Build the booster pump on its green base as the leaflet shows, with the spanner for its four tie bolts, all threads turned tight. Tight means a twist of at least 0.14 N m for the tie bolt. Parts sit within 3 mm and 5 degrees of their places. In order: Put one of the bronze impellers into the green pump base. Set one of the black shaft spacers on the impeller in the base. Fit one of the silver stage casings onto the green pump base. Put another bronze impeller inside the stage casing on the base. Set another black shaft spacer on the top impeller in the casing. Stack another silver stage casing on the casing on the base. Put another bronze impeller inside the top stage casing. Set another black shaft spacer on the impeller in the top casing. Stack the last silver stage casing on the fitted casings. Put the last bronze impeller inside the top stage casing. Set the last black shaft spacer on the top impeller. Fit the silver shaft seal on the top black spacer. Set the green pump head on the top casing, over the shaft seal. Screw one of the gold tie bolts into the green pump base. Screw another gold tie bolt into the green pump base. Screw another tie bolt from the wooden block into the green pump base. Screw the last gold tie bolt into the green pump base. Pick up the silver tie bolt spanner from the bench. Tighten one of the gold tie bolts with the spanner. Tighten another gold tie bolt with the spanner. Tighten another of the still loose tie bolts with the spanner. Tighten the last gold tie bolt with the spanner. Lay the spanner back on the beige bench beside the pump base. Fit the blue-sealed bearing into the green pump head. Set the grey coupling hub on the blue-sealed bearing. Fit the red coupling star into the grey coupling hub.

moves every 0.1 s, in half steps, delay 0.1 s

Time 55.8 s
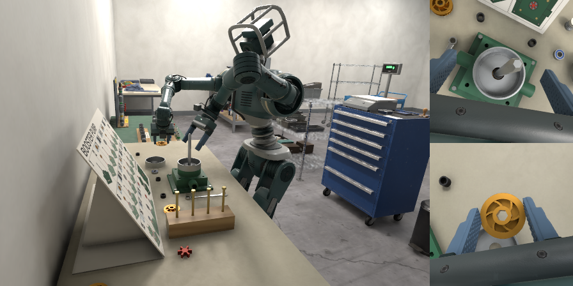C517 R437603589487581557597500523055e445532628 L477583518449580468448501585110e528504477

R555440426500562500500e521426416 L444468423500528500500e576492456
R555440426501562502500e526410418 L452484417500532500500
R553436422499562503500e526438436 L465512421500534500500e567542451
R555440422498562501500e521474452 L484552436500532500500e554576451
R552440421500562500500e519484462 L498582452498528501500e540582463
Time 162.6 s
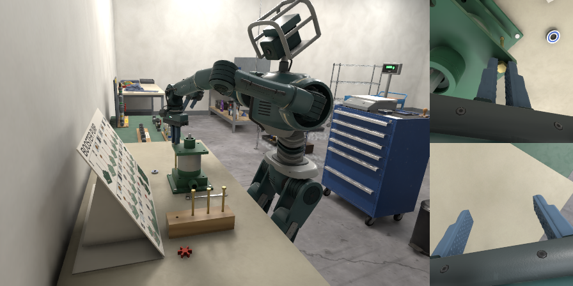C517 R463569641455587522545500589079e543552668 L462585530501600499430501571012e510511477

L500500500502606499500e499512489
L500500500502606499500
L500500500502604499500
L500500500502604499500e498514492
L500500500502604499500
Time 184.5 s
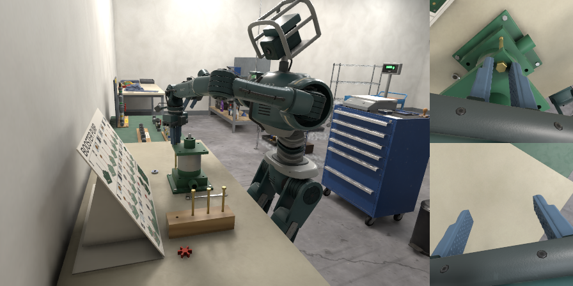C517 R463569641455587522545500589079e543552668 L462586530500600499546501589022e509517474

L500500500500400500500
L500500500500412500500
L500500500500438500500
L500500500500470500500
hold
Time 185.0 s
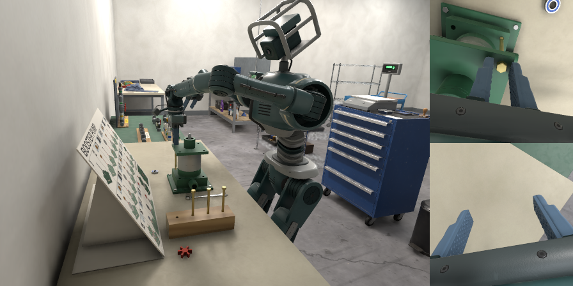C517 R463569641455587522546500589079e543552668 L462586530500600499465501594022e509514475

hold
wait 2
L500502500
hold
L500502500
hold
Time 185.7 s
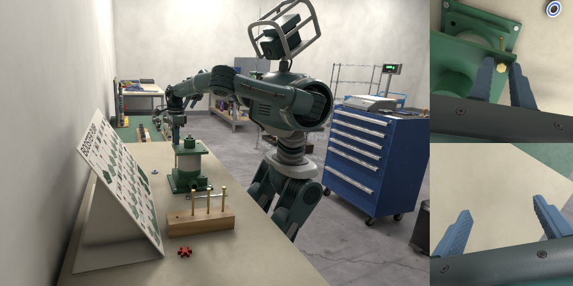C517 R463569641455587522545500589079e543552668 L462586530500600499462501593022e509514475

hold
hold
L500500500500500500478
hold
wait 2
L500500500500516500500
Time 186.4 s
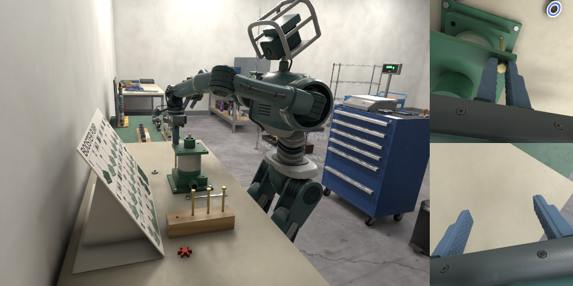C517 R463569641455587522545500589079e543552668 L462586530500600499462501593012e509514475

L500500500500548500500e500500500
L500500500500576500500
L500500500500596500500
L500500500500606500500e496514497
L500500500500610500500
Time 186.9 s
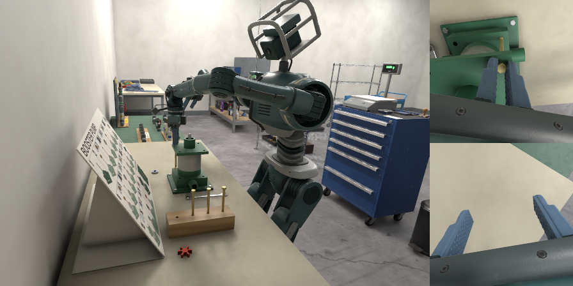C517 R463569641455587522545500589079e543552668 L462586530500600499512501599012e509516474

L500500500502612499500e499512494
L500500500502612499500
L500500500502610499500
L500500500502610499500e501508493
L500500500503612501500
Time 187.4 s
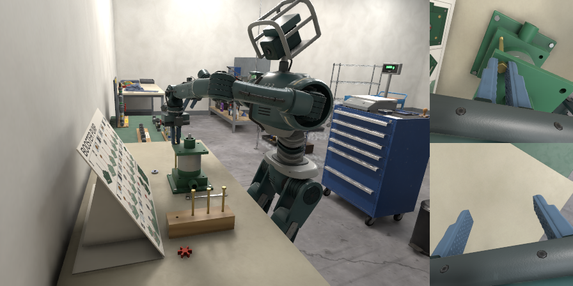C517 R463569641455587522546500589079e543552668 L462586530500600499591500541012e508520473

L500500500503610501500
L500500500502610499500e500512496
L500500500500610500500
L500500500500604500500
L500500500502590499500e501502497
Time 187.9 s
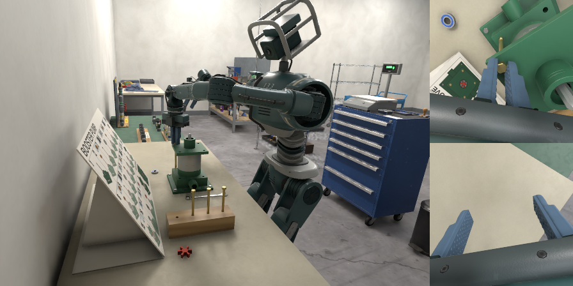C517 R463569641455587522545500589079e543552668 L462586530500600499582499443012e508523472

L500498500502564499500
L500498500501530502500
L500498500501508502500
hold
L500498500500500500500
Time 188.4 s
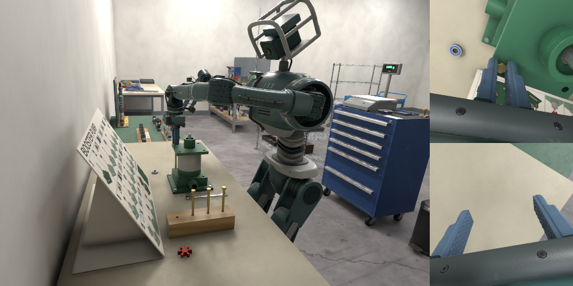C517 R463569641455587522545500589079e543552668 L462586530500600499546499411012e508523472

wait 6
L500496500500500500519
hold
L500498500
hold
hold
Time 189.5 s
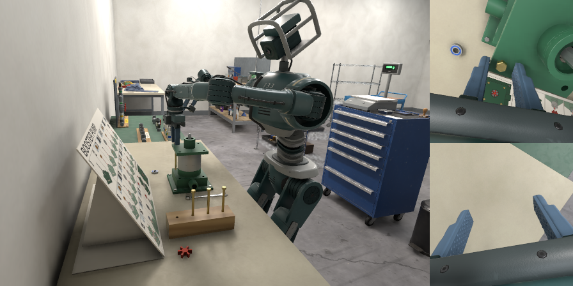C517 R463569641455587522545500589079e543552668 L462586530500600500547499411031e508523472

hold
L501492497500498500500
L498476492500496500500
L497470468500480500500
L499482434500458500500
L508494411500440500500
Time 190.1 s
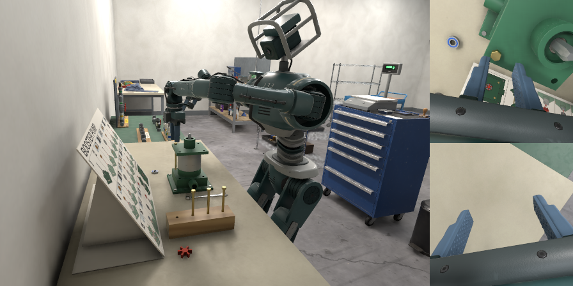C517 R463569641455587522545501589079e543552668 L462582525500600500556500417031e509521469

L518500406500432500500e530484416
L528500408500432500500e535480418
L532500411500432500500
L534500410499430498500
L534500410499430498500
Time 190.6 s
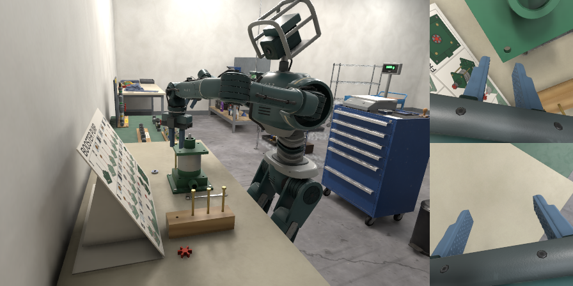C517 R463569641455587522545501589079e543552668 L468581500499600500594501465031e517517448

L534500412499430498500e550488435
L533500412499430498500e553486440
L533498412500430500500
L534500412500432500500
L534502412499430498500
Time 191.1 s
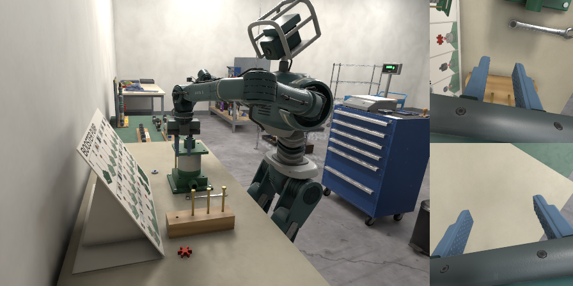C517 R463569641455587522545501589079e543552668 L478581477499600500595501530031e532515429

L534500410499430498500e564498453
L533498412499432498500e563494460
L534500412499432498500
L533500412499432498500
L531500413498432501500
